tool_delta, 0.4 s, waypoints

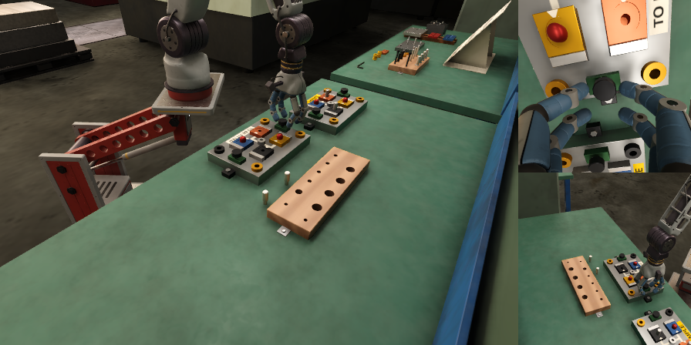R 94 442 850, 0 100 1, -69 -1 73, 35, tips 18 -26 147, 18 25 147, -18 25 146, -18 -25 146. Base. Camera 503, 1 61 79, 100 -2 0

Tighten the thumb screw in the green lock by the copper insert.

R500499500500500503490t500505500i500495500m500495500r500504500 B500500500
